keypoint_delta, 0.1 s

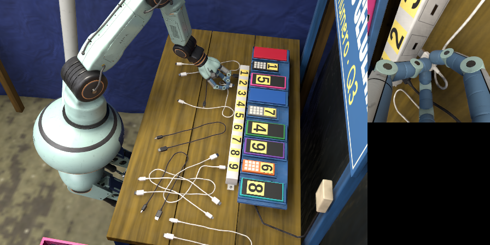R 166 1203 1156, 70 70 -14, -69 71 13, 5, tips 0 -4 141, 13 1 144, -13 1 145. Base. Camera 1232, -1 78 62, 100 1 0

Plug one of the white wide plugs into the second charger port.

R504500499497503501503497499t500502499i481496490m518497491
